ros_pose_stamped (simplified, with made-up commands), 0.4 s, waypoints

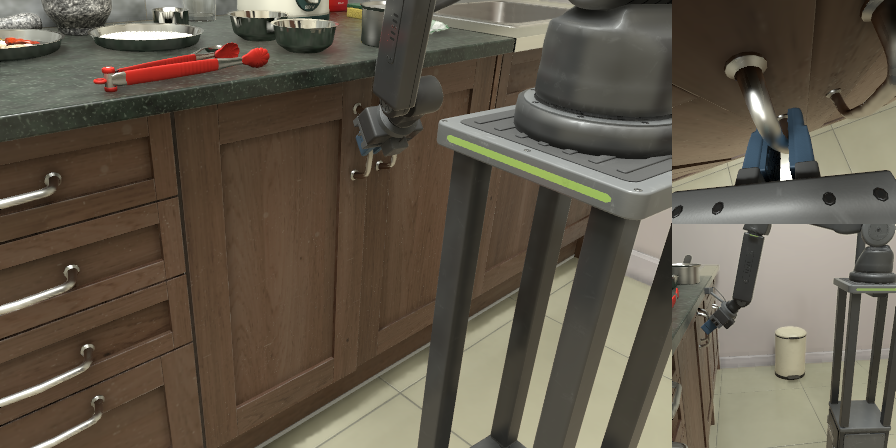R 528 -184 714, 76 -9 -65, -11 -99 1, 11. Camera -259 450 1052, 73 -52 -45, -57 -82 3
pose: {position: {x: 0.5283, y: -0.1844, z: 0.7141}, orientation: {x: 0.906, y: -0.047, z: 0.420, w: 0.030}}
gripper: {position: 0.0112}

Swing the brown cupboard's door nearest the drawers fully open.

pose: {position: {x: 0.4787, y: -0.1812, z: 0.7142}, orientation: {x: 0.895, y: -0.143, z: 0.417, w: 0.068}}
gripper: {position: 0.0004}
